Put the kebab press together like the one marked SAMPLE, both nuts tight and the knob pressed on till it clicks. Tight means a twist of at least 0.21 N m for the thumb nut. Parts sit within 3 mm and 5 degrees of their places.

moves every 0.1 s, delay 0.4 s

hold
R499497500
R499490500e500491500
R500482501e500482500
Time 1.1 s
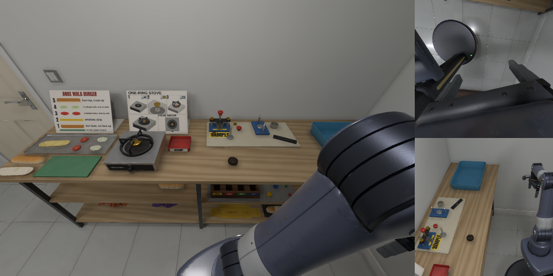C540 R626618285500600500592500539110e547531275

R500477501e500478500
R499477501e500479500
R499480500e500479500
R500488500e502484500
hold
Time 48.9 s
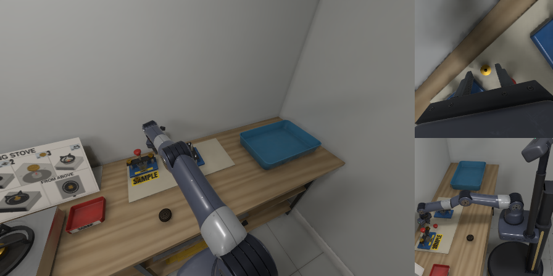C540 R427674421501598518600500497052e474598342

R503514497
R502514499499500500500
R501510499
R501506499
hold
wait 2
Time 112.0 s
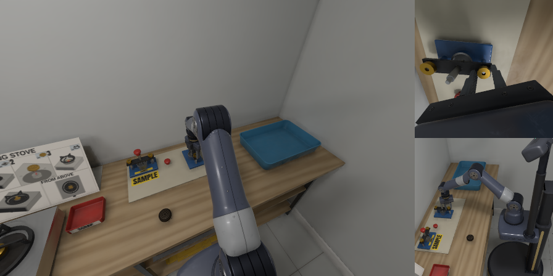C540 R483662405500600500579500438034e504558337

R501500499500448500500
R501499499500448500500
R501499499500449500500
R501499499500448500500
R501499499500449500500
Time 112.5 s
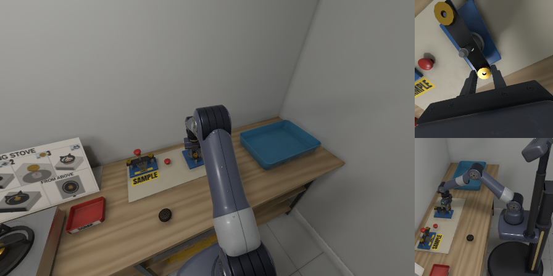C540 R483663405499600500596501530034e504558337

R500499499500449501500
R500499499500449501500
R501499499500451500500
R501499499501457500500
R501499499501467500500
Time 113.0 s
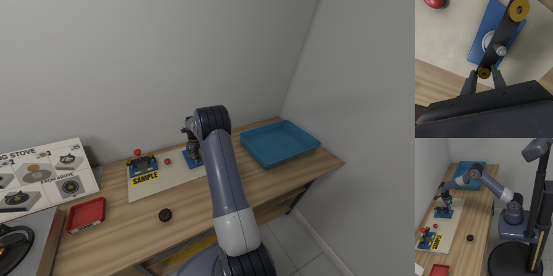C540 R483662405500600500530500595034e504558337

R501499499500481500500
hold
R500499500500499500500
hold
R501500499500500500483
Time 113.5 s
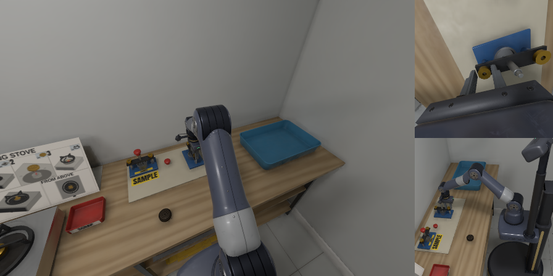C540 R483662405500600500456500590034e504558337

R501500499500501500500
R501499499500504500500
R501499498500514500500
R501499498500527500500
R501499498500540500500
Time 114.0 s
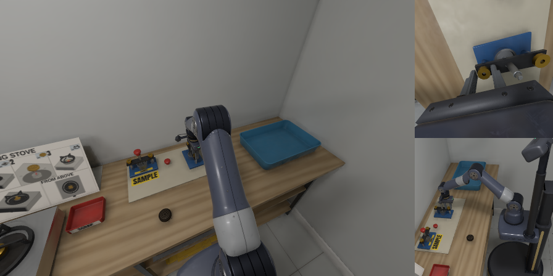C540 R483663405500600500454500589029e504558337

R501499498500549500500
R501499498500552500490
R501499498500554500500
R501499498500554500500
R501499498500553500500
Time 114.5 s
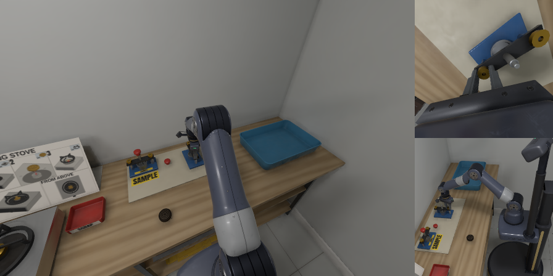C540 R483663405500600500499500600025e504558337

R501499498500554500500
R501499498500554499500
R501499498500554499500
R500499498500554500500
R500499498500554500500
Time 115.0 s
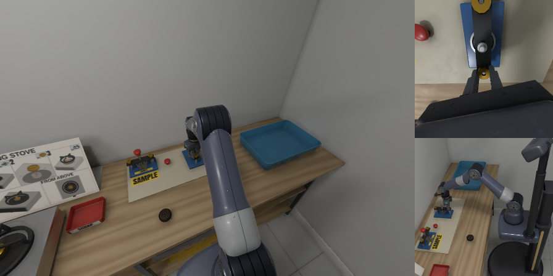C540 R483663405499600500583501556025e505558337

R500499498500553499500
R500499498499555500500
R500499498499552500500
R500499498500544500500
R500499498500537500500
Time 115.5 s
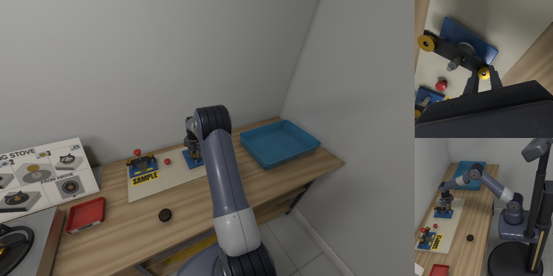C540 R483663405499600500592501460025e505558337

R500499498499530500500
R500499498499525500500
R500499498500521500500
R500499498500518500500
R500499498499516500500
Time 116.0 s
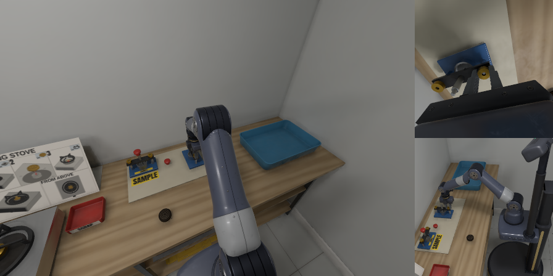C540 R483663405499600500533500406025e504558337

R500499498499516500500
R500499498500517500500
R500499498500516500500
R500499498499512500500
R500499499500497500500
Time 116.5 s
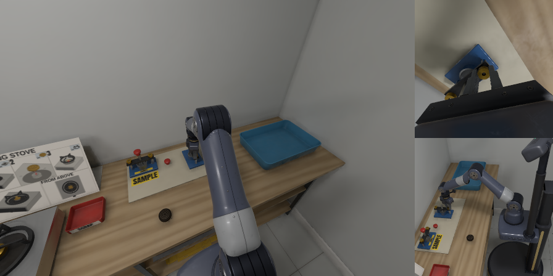C540 R483663405500600500498500400025e504558337

hold
hold
hold
hold
R501499499500499500511
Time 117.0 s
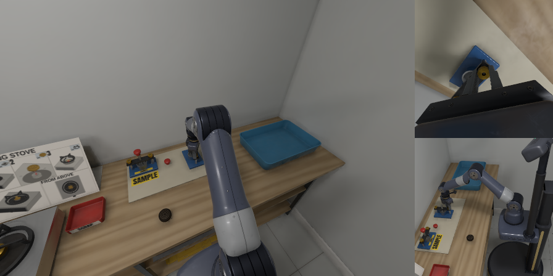C540 R483663405500600500485500401025e504558337

hold
hold
hold
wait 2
R500490499500499500526
R498479499500498500500
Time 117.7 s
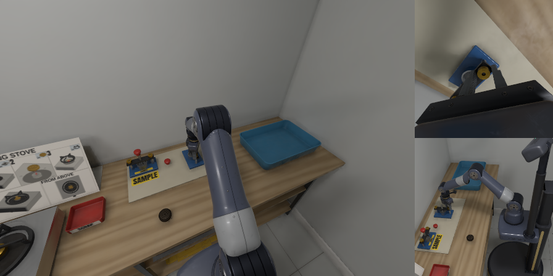C540 R483663405500600500486500401036e505558337

R491468500500494500500
R482465500500489500500
R468477501500487500500
R456495501500486500500
R451512501500486500500
R453520501500486500500
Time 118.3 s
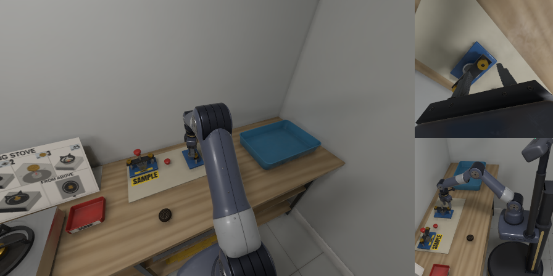C540 R480653405500600500493500400062e504555334

R454525502500486500500
R457527502500486501500
R460528501500486501500
R467526500500488501500
R479521500501492500500
